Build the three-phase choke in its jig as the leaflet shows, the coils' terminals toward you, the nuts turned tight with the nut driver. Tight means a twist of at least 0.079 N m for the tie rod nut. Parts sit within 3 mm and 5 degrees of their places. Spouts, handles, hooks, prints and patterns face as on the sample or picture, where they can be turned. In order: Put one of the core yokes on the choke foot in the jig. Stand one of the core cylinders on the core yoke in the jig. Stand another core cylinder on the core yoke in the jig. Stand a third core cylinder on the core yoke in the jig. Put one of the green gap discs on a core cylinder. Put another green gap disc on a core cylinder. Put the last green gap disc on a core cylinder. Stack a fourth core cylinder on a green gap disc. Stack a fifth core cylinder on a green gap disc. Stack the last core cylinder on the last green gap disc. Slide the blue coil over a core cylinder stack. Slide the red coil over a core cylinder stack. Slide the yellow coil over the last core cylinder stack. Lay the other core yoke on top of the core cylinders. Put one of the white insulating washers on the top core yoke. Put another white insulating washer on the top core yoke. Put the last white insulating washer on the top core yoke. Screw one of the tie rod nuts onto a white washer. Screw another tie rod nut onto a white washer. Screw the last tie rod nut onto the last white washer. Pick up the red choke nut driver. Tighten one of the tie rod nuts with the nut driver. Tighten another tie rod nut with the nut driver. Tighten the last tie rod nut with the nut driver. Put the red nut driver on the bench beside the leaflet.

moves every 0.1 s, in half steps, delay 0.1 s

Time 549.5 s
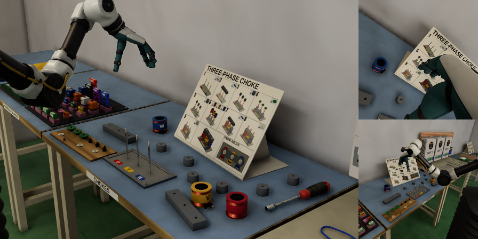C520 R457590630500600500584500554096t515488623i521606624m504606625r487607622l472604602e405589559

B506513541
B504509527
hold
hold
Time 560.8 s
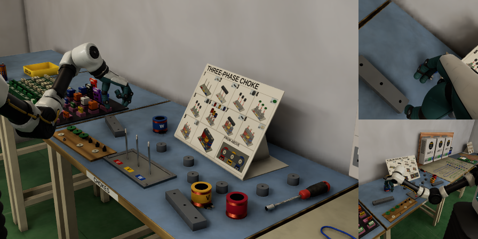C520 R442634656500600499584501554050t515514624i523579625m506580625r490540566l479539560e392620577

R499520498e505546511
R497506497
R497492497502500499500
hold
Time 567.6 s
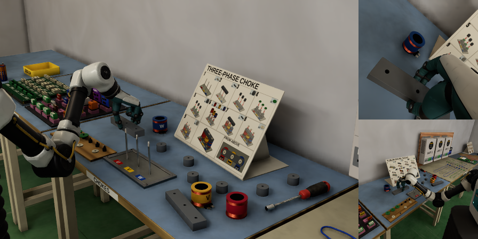C520 R454643630500600500581500558032t515523624i523570625m506570625r490542556l478541551e407641558

hold
hold
hold
R498488496
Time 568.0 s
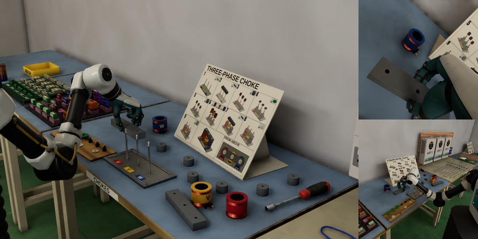C520 R454644629500600500581500559032t515523624i523570625m506570625r490542556l478541551e409642555

R498482496
R499472498e503478501
R497458499e500462500
R497446499e499450498
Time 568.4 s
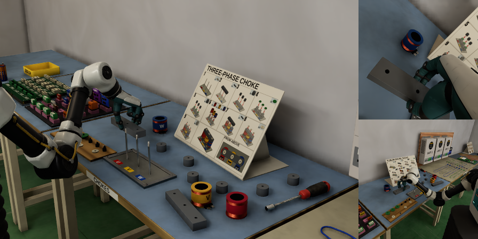C520 R454641629499600500581501559032t515523624i523570625m506570625r490542556l478541551e409641555

R497442497e500448500
R497438499e501446502
R497442499e500446500
R497450499e498450496
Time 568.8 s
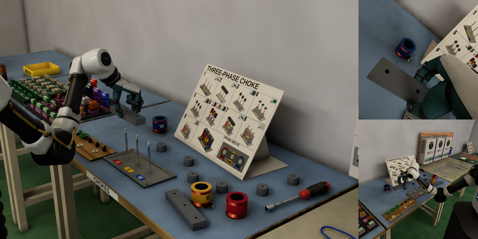C520 R454630629500600500581500559032t515523624i523570625m506570625r490542556l478541551e409630556

R497452499t502535487r500501500e498452496
R497450499e499452498
R495450498e499452498
R495450498e501452497
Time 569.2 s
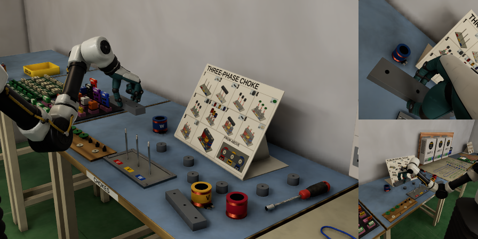C520 R454621629500600500581500559032t515523624i523570625m506570625r490543556l478541551e408620555

R497450499e501452497
R499450498e501452497
R497452499e501454497
R497452497e501454497
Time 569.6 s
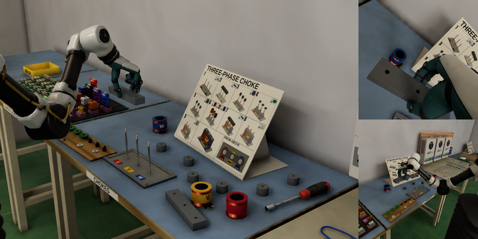C520 R454612629500600500581500559032t515523624i523570625m506570625r490543556l478541551e407611555

R497452497e501454497
R497452497e503454497
R497450499e502452499
R497448499e502452499
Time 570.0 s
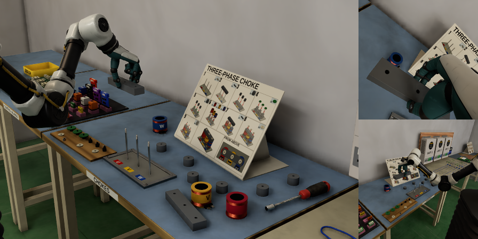C520 R454604629500600500581500559032t515523624i523570625m506570625r490543556l478541551e407601554

R497450499e504452498
R497458499e502456495
R497470497e502466495
R497480497
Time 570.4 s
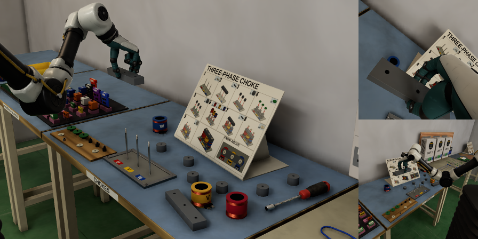C520 R454596629500600500581500559032t515523624i523570625m506570625r490543556l478541551e406592554

R497490497
hold
hold
hold
